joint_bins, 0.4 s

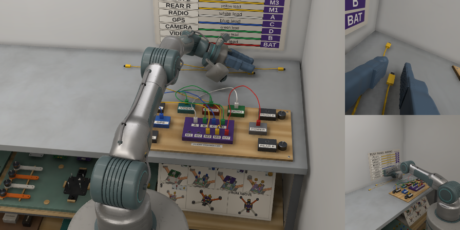R joints 29 71 46 -73 76 -71, 594 -574 815, -38 -85 -36, -93 37 10, 27. Torso joints 27. Base. Camera -897 60 1964, 74 -16 -65, -24 -97 -3

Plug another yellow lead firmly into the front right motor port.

128 133 122 126 127 128 50 128 128 128 128
